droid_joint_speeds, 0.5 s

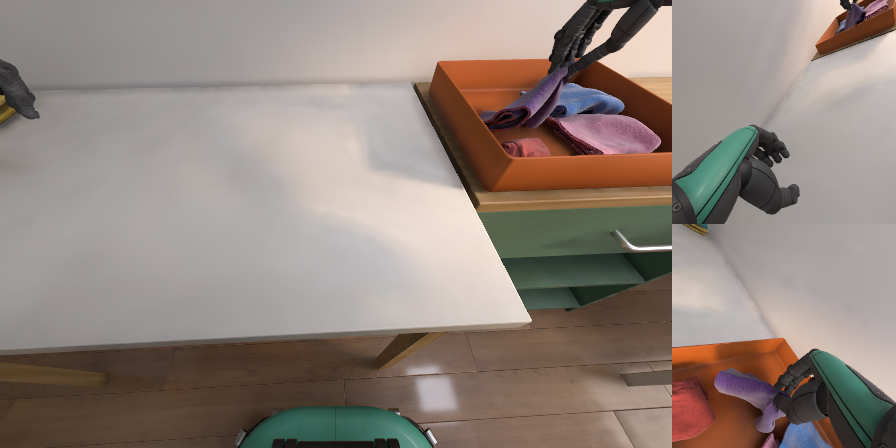R joints 121 63 -82 67 114 -68 -34, 684 -375 921, 13 11 -98, 78 61 17, 4, tips 15 38 124, 23 56 126, 4 57 126, -13 49 122, -27 50 110. L joints 14 80 39 106 103 -79 -18, 516 403 927, 12 -8 -99, -84 52 -15, 40, tips 15 -20 124, 21 -74 125, 4 -74 125, -13 -75 122, -28 -77 109. Torso joints 80. Base. Head 0 32. Camera 246 0 1084, 59 0 -81, 0 -100 0

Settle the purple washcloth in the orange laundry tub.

[0.16, -0.21, -0.01, -0.25, -0.01, -0.08, 0.05, 1.00, 0.000, 0.000, 0.000, 0.000, 0.000, 0.000, 0.000, 0.000, 0.000, 0.000, 0.000, 0.000, 0.000, 0.000, 0.000, 0.00, 0.00, -0.01, 0.00, 0.00, 0.01, 0.00, 0.58, 0.000, 0.000, 0.000, 0.000, 0.000, 0.000, 0.000, 0.000, 0.000, 0.000, 0.000, 0.000, 0.000, 0.000, 0.000, 0.002, 0.000, 0.000, 0.000, 0.00, 0.00]
